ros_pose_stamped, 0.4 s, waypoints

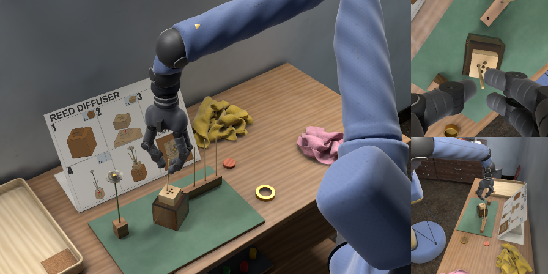R 583 -515 215, -1 14 -99, -100 8 2, 9, tips 0 -15 176, 15 14 177, -15 19 178. Base. Camera 203 582 1263, 19 -75 -64, -97 -24 0
pose: {position: {x: 0.5830, y: -0.5154, z: 0.2150}, orientation: {x: -0.678, y: 0.732, z: 0.053, w: 0.044}}
gripper: {position: 0.0088}
thumb: {thumb_x: 0.0000, thumb_y: -0.0147, thumb_z: 0.1755}
index: {index_x: 0.0152, index_y: 0.0141, index_z: 0.1765}
middle: {middle_x: -0.0152, middle_y: 0.0190, middle_z: 0.1778}
base: {forward: 0.0000, left: 0.0000, turn_left: 0.000}

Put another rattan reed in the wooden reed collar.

pose: {position: {x: 0.5801, y: -0.5212, z: 0.2363}, orientation: {x: -0.678, y: 0.732, z: 0.053, w: 0.044}}
gripper: {position: 0.0138}
thumb: {thumb_x: 0.0000, thumb_y: -0.0186, thumb_z: 0.1766}
index: {index_x: 0.0152, index_y: 0.0171, index_z: 0.1776}
middle: {middle_x: -0.0152, middle_y: 0.0175, middle_z: 0.1778}
